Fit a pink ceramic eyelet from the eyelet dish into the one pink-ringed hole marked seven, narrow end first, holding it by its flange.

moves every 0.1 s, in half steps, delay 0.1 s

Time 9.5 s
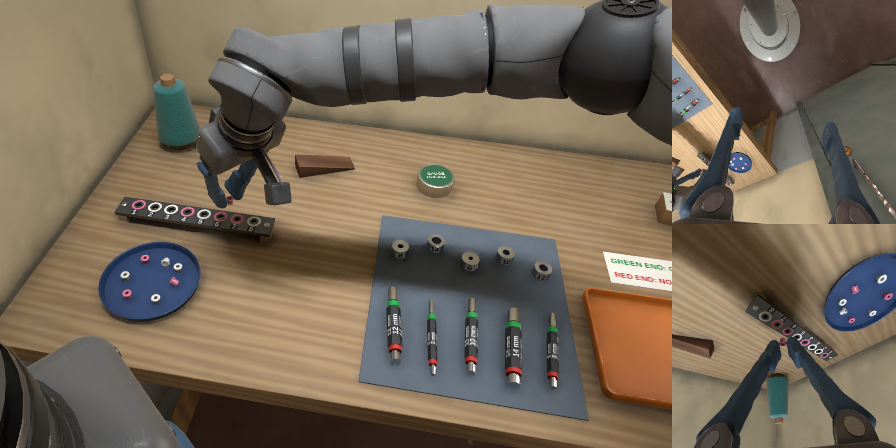C545 R469627387473591530426500433011e567552354 L483574257500600500426500432124e444528185

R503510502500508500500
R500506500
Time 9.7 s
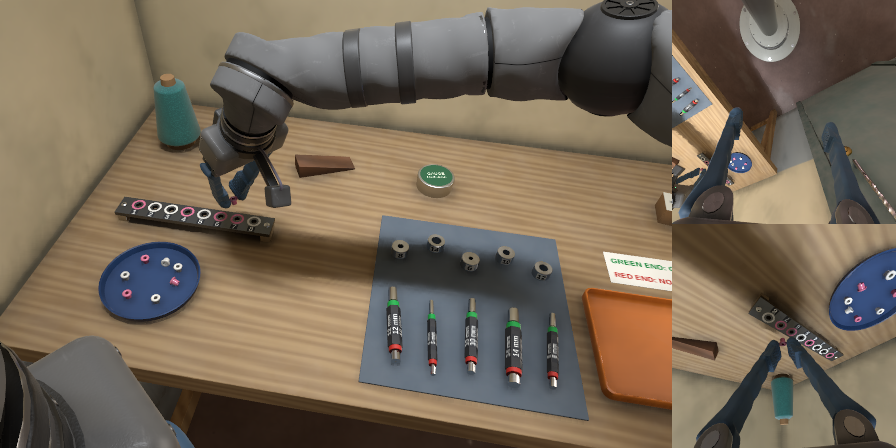C545 R469628388474591531424500435011e567552354 L483574257500600500426500432124e444528185

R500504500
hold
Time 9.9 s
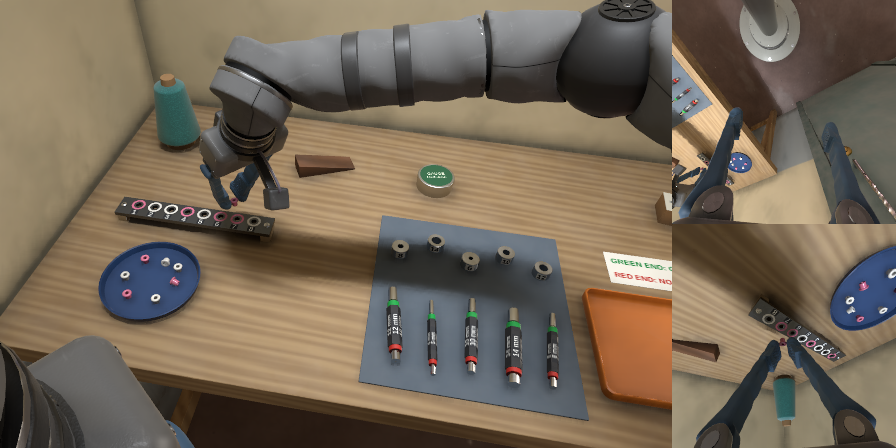C545 R470629388474591532423500437011e567552353 L483574257500600500426500432124e444528185

hold
hold
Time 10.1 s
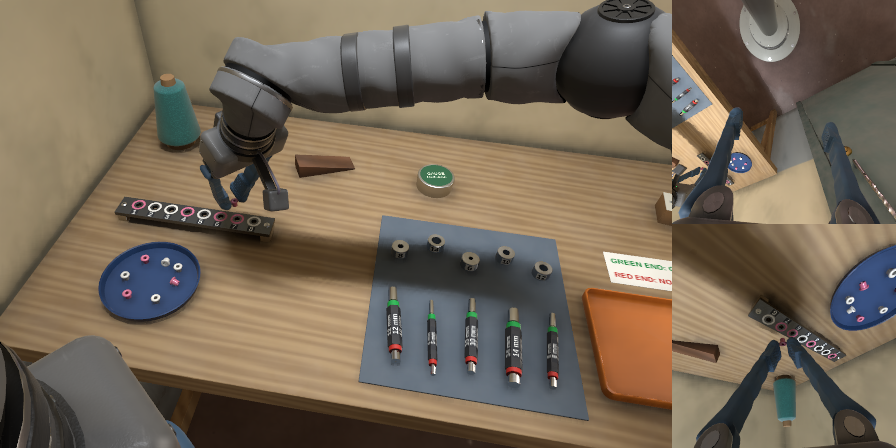C545 R470629388474591532422500437011e567553353 L483574257500600500426500432124e444528185

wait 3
R500500500506500505500
R500502500513500510500e526512512
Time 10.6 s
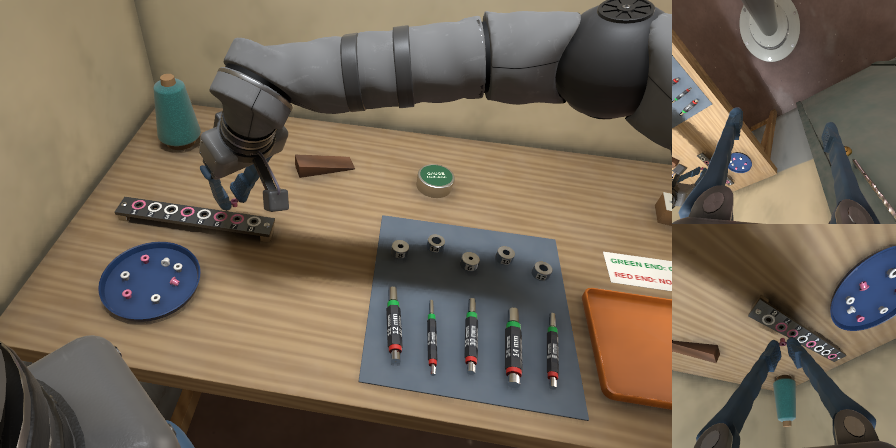C545 R470629388474591532422500437011e567553353 L483574257500600500426500432124e444528185

R500504500519500515500
R500506500519500518500
